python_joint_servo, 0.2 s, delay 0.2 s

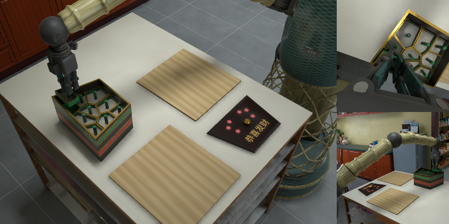R joints 124 25 -1 46 -14 -76 163, 927 -600 189, 0 0 -100, 2 100 0, 11. Torso joints 568. Base. Camera 1444 212 1049, -54 -40 -74, -60 80 0
arm.servo_j([2.161, 0.440, -0.010, 0.805, -0.241, -1.321, 2.840])
arm.gripper.move(0.011)
torso.move(0.568)
base.move(0.000, 0.000, 0.000)

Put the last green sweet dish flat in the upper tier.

arm.servo_j([2.134, 0.443, -0.009, 0.800, -0.233, -1.299, 2.835])
arm.gripper.move(0.000)
